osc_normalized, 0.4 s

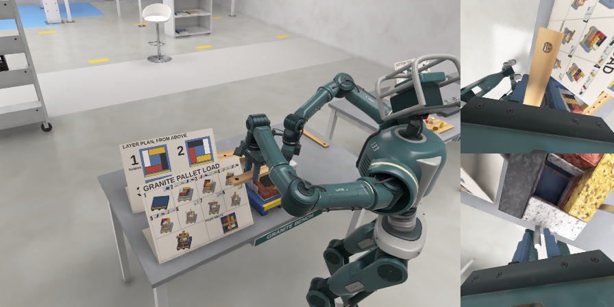R 425 57 217, 0 0 -100, 17 -99 0, 27. L 479 284 299, 1 1 -100, 90 -44 0, 35. Base. Camera 91 1178 1034, 39 -73 -56, -86 -50 5

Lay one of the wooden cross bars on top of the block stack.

[0.002, 0.002, 0.043, 0.000, 0.000, 0.000, 0.35, -0.002, -0.007, -0.003, 0.000, 0.000, 0.000, 1.00, 0.000, 0.000, 0.000]
